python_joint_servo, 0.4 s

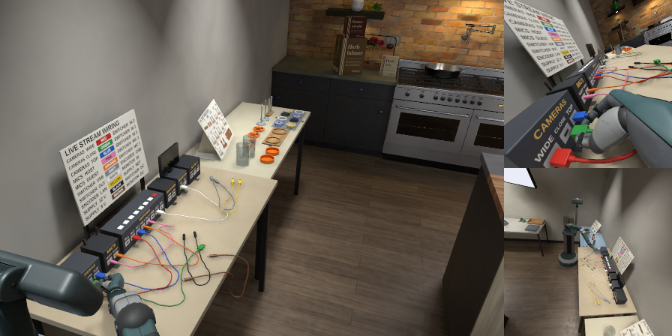R joints -55 73 60 -22 75, 514 708 901, -8 90 -43, 100 7 -3, 7, tips 15 30 124, 16 59 126, 7 45 62. Torso joints 647. Base. Camera -273 -294 2043, 79 38 -48, 45 -89 3
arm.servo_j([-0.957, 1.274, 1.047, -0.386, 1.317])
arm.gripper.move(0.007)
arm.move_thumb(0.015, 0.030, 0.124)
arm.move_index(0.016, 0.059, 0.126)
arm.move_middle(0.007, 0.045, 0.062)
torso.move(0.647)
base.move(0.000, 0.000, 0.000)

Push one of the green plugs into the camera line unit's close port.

arm.servo_j([-0.970, 1.318, 0.965, -0.363, 1.303])
arm.gripper.move(0.000)
arm.move_thumb(0.019, 0.058, 0.113)
arm.move_index(0.021, 0.032, 0.113)
